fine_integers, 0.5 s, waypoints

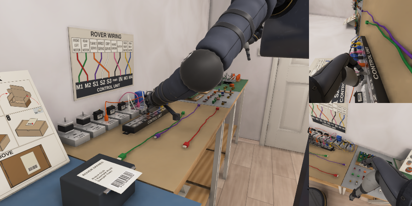R 464 -277 290, -13 32 -94, 92 39 0, 96, tips 15 -12 123, 21 106 124, 4 106 125, -13 107 122, -28 104 102. L 483 346 47, 69 27 -67, -51 84 -18, 0, tips 10 -36 123, 16 -56 126, 7 -45 62, -10 -44 56, -22 -42 51. Base. Camera -299 825 335, 80 -54 -25, -55 -83 2
46372,-27715,28959,-15654,-23695,-2815,9600,1495,-1205,12306,2109,10566,12423,397,10634,12532,-1253,10671,12162,-2814,10437,10222,48288,34619,4709,-7020,21923,661,0,1010,-3592,12331,1636,-5576,12626,671,-4544,6237,-1004,-4367,5622,-2204,-4198,5057,0,0,0

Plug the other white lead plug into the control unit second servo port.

46582,-27560,28929,-15657,-23690,-2778,9600,1492,-1200,12307,2112,10562,12425,393,10631,12533,-1256,10666,12164,-2816,10434,10224,48315,35059,3971,-7241,21942,296,0,2335,-6975,10738,2347,-1899,10501,668,-4542,6221,-1012,-4378,5615,-2212,-4200,5042,4,13,-1
